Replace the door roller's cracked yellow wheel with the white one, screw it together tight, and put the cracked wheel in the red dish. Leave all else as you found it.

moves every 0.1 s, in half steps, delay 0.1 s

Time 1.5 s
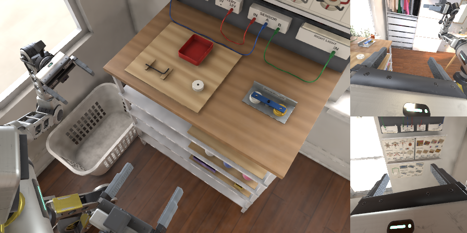C561 R482634289549507587413517547110e474683195 L416672370579507439439510422110e358736386

hold
R503508504496504511500 L506502510504502505500
R505522507490508526500 L515504527511504513500
R508538514486512541500 L523508545521506523500
R514548517484518548500 L527512559533510532500e473400565
R517558523484522553500 L523518566538512539500e451374567
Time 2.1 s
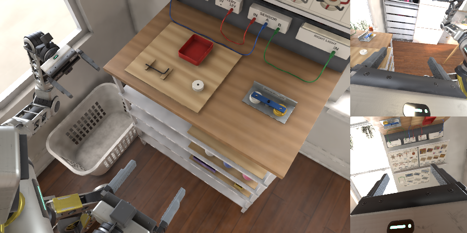C561 R483640291551525582415500553110e476680199 L420673377574524438434511426110e357729392

R519566527485524551500 L512522569538512542500e464376551
R523574529486528549500 L503524568537512541500e497390535
R527580534485532547500 L499528568537514541500e515408522
R524574534486528541500 L495526562533512535500e520428513
R519560527490522531500 L494520547527510526500e511438509
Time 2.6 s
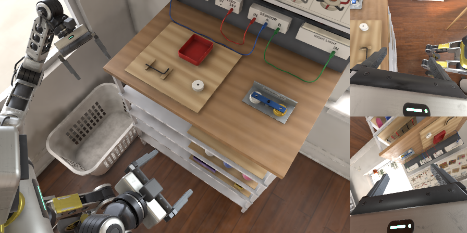C561 R489660299550559563438473574110e481675213 L422680395548569446421507439110e353698404

R516550520493520524500 L495518538521508521500e493442505
R514546519493520521500e506504515 L493516537519508520500e487438502
R519556524491524525500e505506535 L494518540517508519500e487438499
R526572531488532530500e507502545 L493518542515508518500e497444496
R526574531486532529500e504494539 L493514533511504513500e499462497
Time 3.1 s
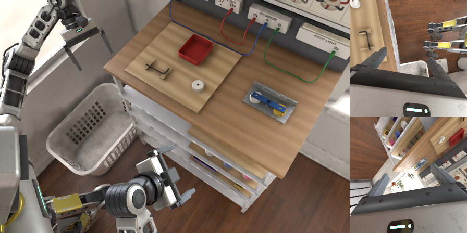C561 R494675305545576547464467587110e483677222 L420684407529586457415502447110e352681405

R520554522488524521500 L497508514506502506500e497482498
R510530510493514512500 Le500498500
R504512505
L501500498
hold
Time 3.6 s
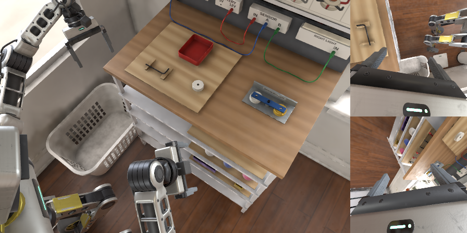C561 R498686310540585534483470594110e484677230 L419686410524588460414500448110e352677405

hold
B500500497
B501500490
B503500481
B505500471
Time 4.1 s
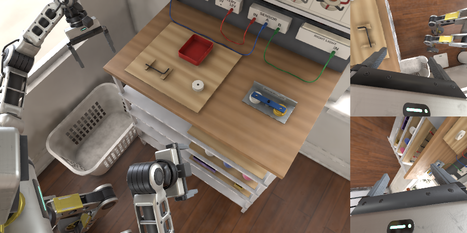C561 R499685307541585534484470594110e484676228 L422686409524588460413500450110e354677405

R501502498 L503500499 B506500462
B507500453
R501500498 B508499446
R501500498 B509499439
R501500498500502500500 L501500498 B510499433
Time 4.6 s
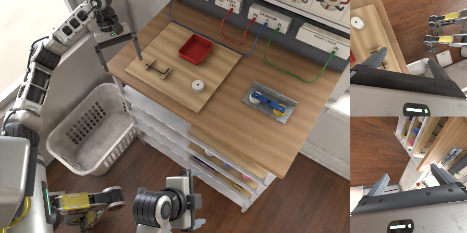C561 R506686286546585526501470595110e478677213 L448686400516588456406500466110e377677408

B511500428
B511500425
R498500499 B511499422
L501500498 B512499420
B512499420
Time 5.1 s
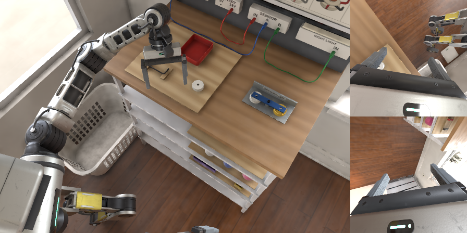C561 R509685250552585512528470591110e462676188 L485686375503588453400500494110e419677403

B512499422
B511499424
B511499427
B510499431
B509500437
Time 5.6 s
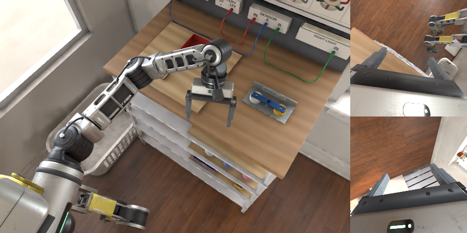C561 R501686214553585496553470579110e438677168 L515686340489588454403500523110e460677386

L499498502 B508500443
B508500450
R502500501 B507500459
B505500468
L501500503 B503500477
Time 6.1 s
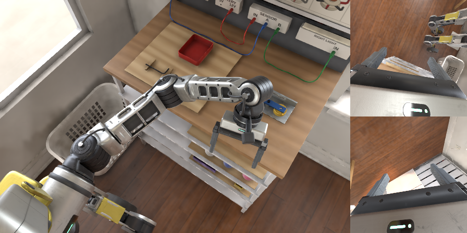C561 R491686192551585486568470567110e418677158 L529686314481588457409500541110e485677367

L499500502 B502500486
R501500503500498500500 L498500503
B502500505
B504500513
B508500520
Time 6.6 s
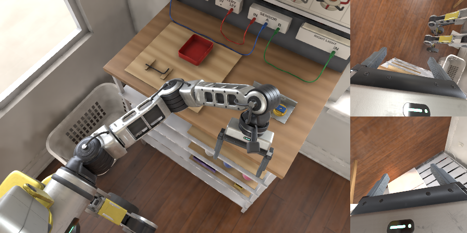C561 R490685189551585486569470566110e415677157 L530685310480588458410500543110e490677363

B511500527
R502500501 L502502501 B513500534
R502500501 B515500541
R502500501 L499500502 B518501547
B521501554
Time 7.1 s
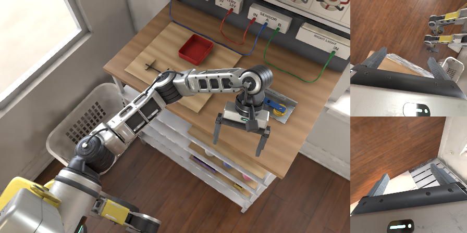C561 R507685200552585492560470574110e434676158 L531686325486588456405500531110e485677371

B523501559
B525501564
B526502569
R501500503 B527502573
L499500502 B529502576
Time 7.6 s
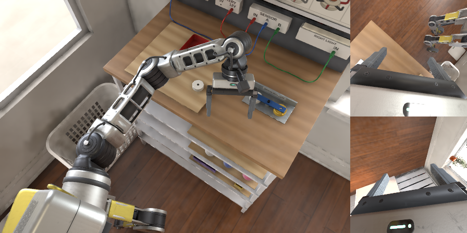C561 R535686225553585505540470587110e472676166 L528686352497588453400500508110e472677385

L499500502 B530502578
B531503580
B531503582
B531502583
B531502583
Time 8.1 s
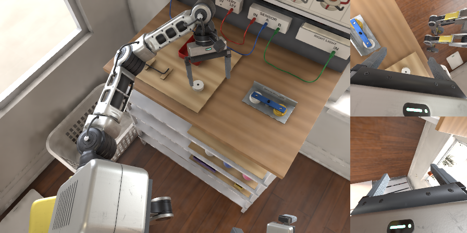C561 R559686265549585521512470595110e517676190 L514686384511588455403500477110e452677399

B531502581
B531502580
B530502578
B528502575
B527502571
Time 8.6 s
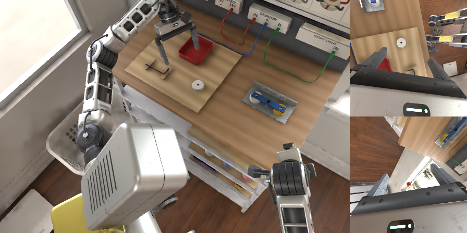C561 R571686310540585534483470594110e554676226 L492686410524588460414500449110e427677405

B526502567
B524502563
B522501558
L500500500 B519501552
R501500498 B517501545
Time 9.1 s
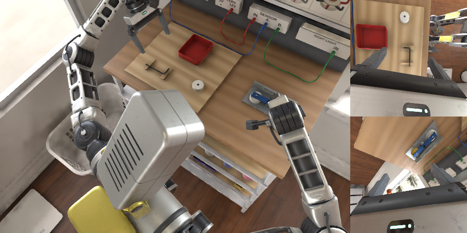C561 R570686348531585543460470587110e574676264 L469686426533588467429500429110e407677405

B515500538
R501500498 L501500498 B512500532
B509500525
L500500500 B507500517
R501500498 L502500501 B504500510
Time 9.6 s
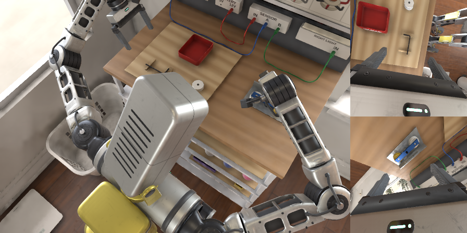C561 R566686367525585547450470581110e581676286 L456686431537588471439500421110e396677403

hold
hold
hold
hold
hold
L502514497500500500485
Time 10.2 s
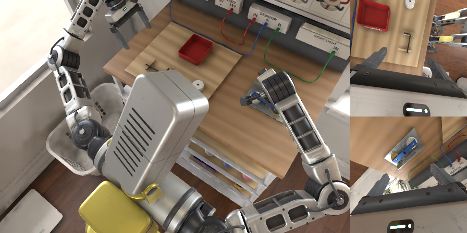C561 R566686368525585547449470581110e582677288 L455686432537588472440500420110e395677402

L506532494500500500460
L507552492500498500470
L509566489500498500465
L510570487
L511566488500498500486
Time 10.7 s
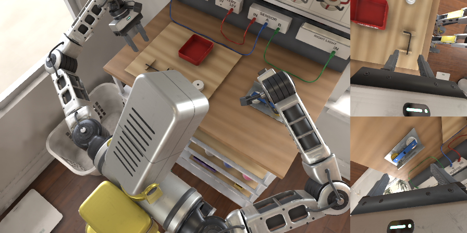C561 R566686368524585547449470581110e582677288 L457696430537589472440500420036e390681401

L508552491
L506536494
L502518497
hold
L500500500
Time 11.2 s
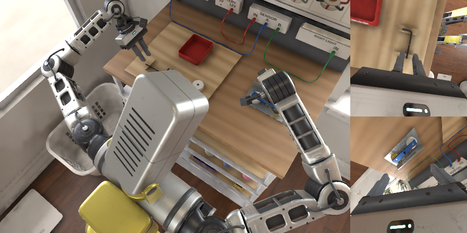C561 R566686368524585547449470581110e582677288 L459709428537589473441500419022e386684399

hold
L502502501
L506514497
L512528491
L516538488
L519542487
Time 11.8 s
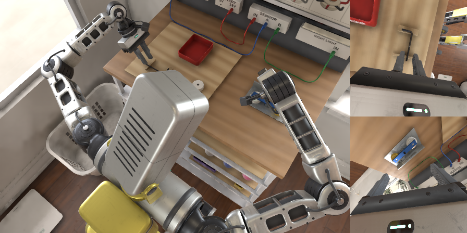C561 R566686368524585547449470581110e582677288 L461713426538589473441500419022e386685398

L516540488
L512532491
L507516495
hold
L500500500
